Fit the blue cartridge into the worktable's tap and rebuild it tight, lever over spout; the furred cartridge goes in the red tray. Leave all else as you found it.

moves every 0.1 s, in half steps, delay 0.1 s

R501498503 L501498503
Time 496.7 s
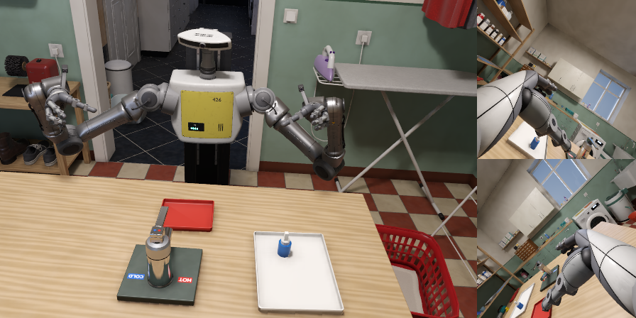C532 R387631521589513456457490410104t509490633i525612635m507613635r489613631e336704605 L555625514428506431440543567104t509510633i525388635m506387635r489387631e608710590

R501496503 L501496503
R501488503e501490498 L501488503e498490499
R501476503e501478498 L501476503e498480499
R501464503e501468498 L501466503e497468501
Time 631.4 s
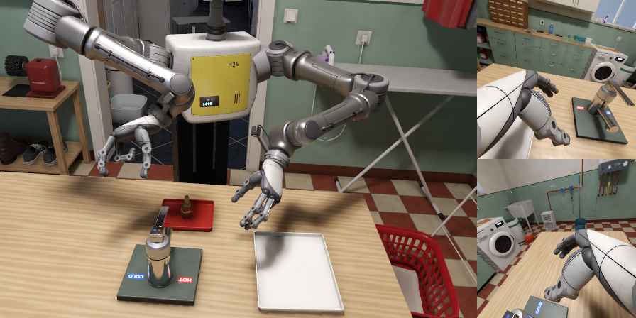C532 R442628441498571429400501504075t511505634i526596636m507596635r489544571e397555486 L512654441433571479470500595089t510502634i525396636m507396635r489457571e607605528

R501498503499500502500
hold
hold
hold
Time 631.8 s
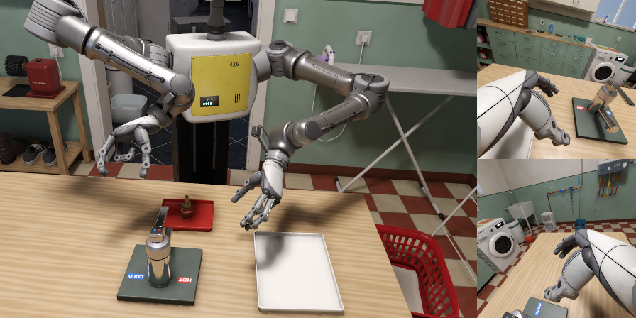C532 R442628441497571429400500504075t511505634i526596636m507596635r489544571e398554486 L512654441433571479470500595089t510502634i525396636m507396635r489457571e607605528

hold
hold
hold
hold
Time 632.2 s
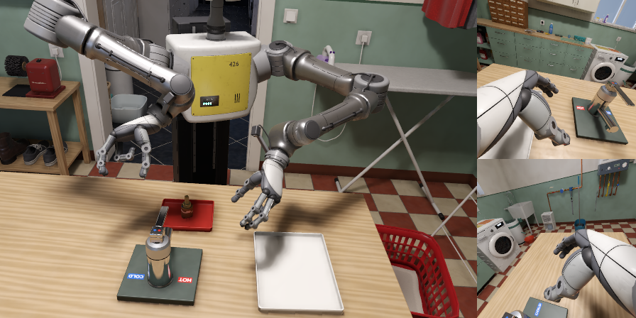C532 R442628441497571429400500504075t511505634i526596636m507596635r489544571e398554486 L512654441433571479470500595089t510502634i525396636m507396635r489457571e607605528

hold
hold
hold
hold
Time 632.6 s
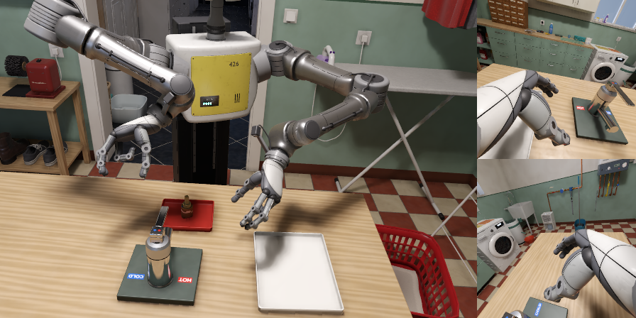C532 R442628441497571429400500504075t511505634i526596636m507596635r489544571e398554486 L512654441433571479470500595089t510502634i525396636m507396635r489457571e607605528

done
